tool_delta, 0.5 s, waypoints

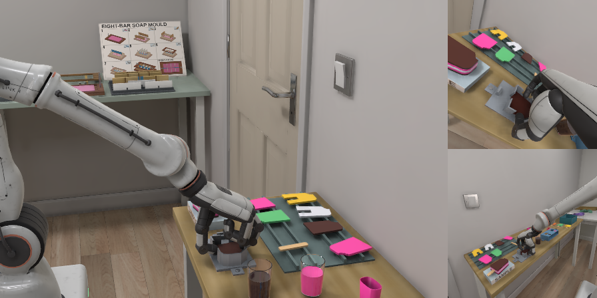R 10 655 1167, 3 100 -2, 97 -2 24, 30, tips 23 32 157, 23 102 158, 9 64 89, -14 61 80, -31 59 72. Base. Camera 1538, 0 33 95, 100 0 0

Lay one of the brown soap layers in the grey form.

R500500498500499500502t499499503i500502503m500499501r500500500l501500500 B500500500
